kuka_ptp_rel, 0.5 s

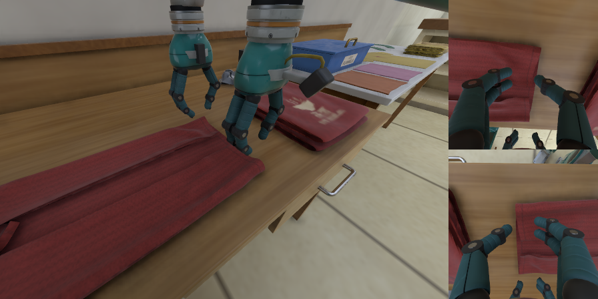R joints 67 33 -57 101 -111 100 126, 412 -54 880, -1 0 -100, -63 78 1, 36, tips 0 -27 145, 12 26 147, -12 26 147. L joints 78 26 -61 64 -107 91 -3, 545 64 877, -1 -1 -100, 60 -80 0, 36, tips 0 27 145, 12 -26 147, -12 -26 147. Torso joints 487. Base. Head 0 42. Camera 192 0 1050, 74 0 -67, 0 -100 0

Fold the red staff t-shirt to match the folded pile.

R: PTP_REL {A1 -1.44, A2 -1.74, A3 -1.60, A4 -2.54, A5 -2.65, A6 -2.52, A7 0.58}
L: PTP_REL {A1 0.60, A2 -5.53, A3 -1.64, A4 -9.59, A5 -1.14, A6 -3.52, A7 -4.86}
